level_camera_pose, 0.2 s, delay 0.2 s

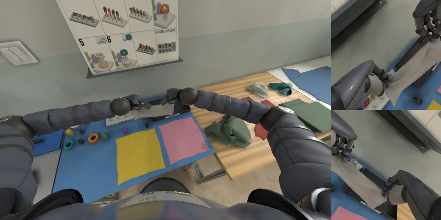R 27 491 441, -10 98 16, -34 -18 92, 0, tips 16 46 122, 20 58 126, 4 54 125, -12 50 121, -28 51 109. L -157 505 411, 1 99 17, 0 17 -99, 0, tips 12 -44 121, 22 -51 126, 3 -56 126, -13 -47 122, -28 -49 109. Base. Head 0 52. Camera 660, 0 79 62, 100 0 0
R507623360490598516466482592000t500500500i500500500m500500500r500500500l500500500 L461626353501599517500517401000t500500500i500500500m500500500r500500500l500500500 B500500500 E500500

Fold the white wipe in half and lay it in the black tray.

R517622368488597522460475588000t502522488i500481493m501491496r500499500 L471626358498597525506525403000t506478489i498518492m502510495
